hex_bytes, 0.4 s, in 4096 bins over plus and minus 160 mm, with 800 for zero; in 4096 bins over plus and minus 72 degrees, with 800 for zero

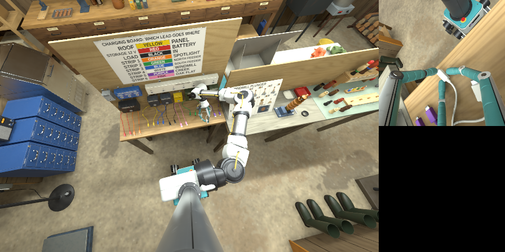R 156 1030 468, 24 81 -53, -34 58 74, 22, tips 0 -17 200, 15 9 199, -15 9 200. Base. Camera 1047, 0 93 37, 100 0 0

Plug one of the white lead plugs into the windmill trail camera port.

7F282280080282883DE328007F3800800800800800800800800800800
